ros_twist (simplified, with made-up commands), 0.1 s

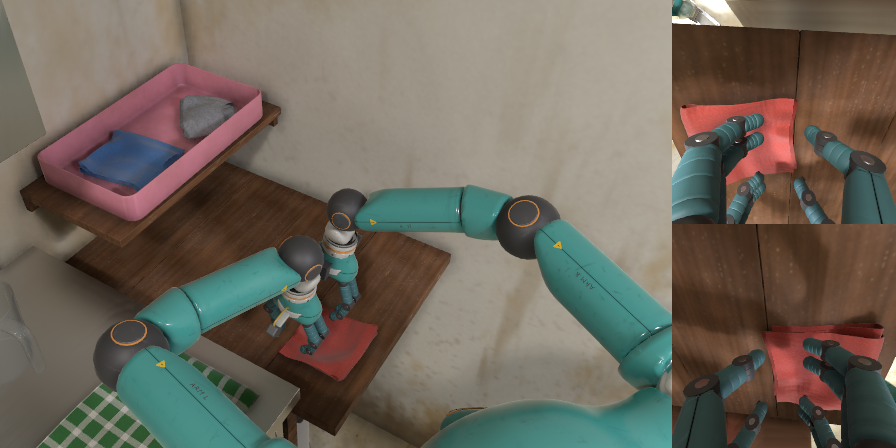R 580 75 864, 3 17 -99, -73 -67 -13, 41, tips 0 -30 145, 12 29 147, -12 29 147. L 522 147 865, 16 3 -99, 76 63 14, 44, tips 0 31 145, 12 -30 147, -12 -30 147. Base. Camera -220 314 1848, 69 -23 -68, -29 -96 2

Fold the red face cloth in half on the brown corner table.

right_twist: {linear: {x: 0.000, y: -0.072, z: 0.112}, angular: {x: 0.24, y: 0.05, z: 0.00}}
right_gripper: {position: 0.042}
right_thumb: {thumb_x: 0.000, thumb_y: 0.000, thumb_z: 0.000}
right_index: {index_x: 0.000, index_y: 0.000, index_z: 0.000}
right_middle: {middle_x: 0.000, middle_y: 0.000, middle_z: 0.000}
left_twist: {linear: {x: 0.008, y: 0.005, z: 0.086}, angular: {x: 0.07, y: 0.27, z: -1.02}}
left_gripper: {position: 0.059}
left_thumb: {thumb_x: 0.000, thumb_y: 0.000, thumb_z: 0.000}
left_index: {index_x: 0.000, index_y: 0.000, index_z: 0.000}
left_middle: {middle_x: 0.000, middle_y: 0.000, middle_z: 0.000}
cmd_vel: {linear: {x: 0.000, y: 0.000}, angular: {z: 0.00}}
